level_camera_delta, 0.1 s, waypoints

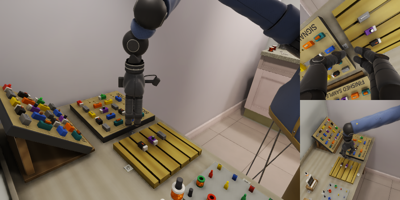R -37 396 598, -1 100 0, 12 0 -99, 21, tips 0 -23 176, 15 21 178, -15 21 178. Base. Camera 1261, 3 47 88, 100 -7 0

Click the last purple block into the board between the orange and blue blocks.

R572508450499603499499t500501499i500500500m500499500 B500500500
